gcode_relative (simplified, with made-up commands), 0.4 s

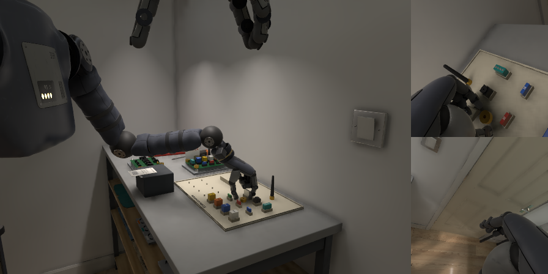R 400 -270 454, 0 0 -100, 100 0 0, 96, tips 15 -12 123, 21 106 124, 4 106 125, -13 107 122, -28 104 102. L 568 274 28, 0 0 -100, -100 0 0, 18, tips 15 -23 124, 15 -70 125, 6 -44 74, -10 -40 66, -22 -39 59. Base. Camera 390 -574 414, 6 97 -21, 100 -6 0

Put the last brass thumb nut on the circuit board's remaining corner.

T2 G91 G1 X0.1 Y0.3 Z-6.7 A0.0 B0.0 C0.0 S14.8
T2 M100 (thumb) 0.1 -3.9 0.0
T2 M100 (index) 0.1 2.8 0.0
